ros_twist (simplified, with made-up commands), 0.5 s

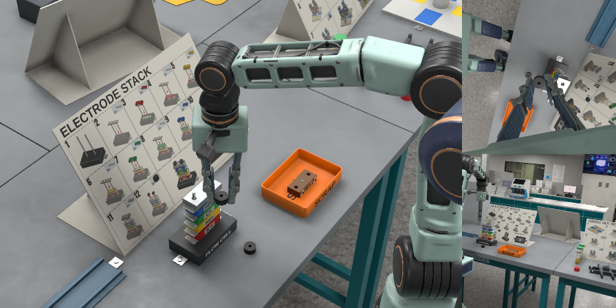R 414 81 199, -1 -1 -100, 82 57 -1, 24. Base. Camera -180 880 1182, 43 -61 -67, -81 -59 1

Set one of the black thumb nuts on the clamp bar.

twist: {linear: {x: 0.087, y: -0.002, z: 0.006}, angular: {x: 0.00, y: 0.00, z: 1.65}}
gripper: {position: 0.016}
cmd_vel: {linear: {x: 0.000, y: 0.000}, angular: {z: 0.000}}
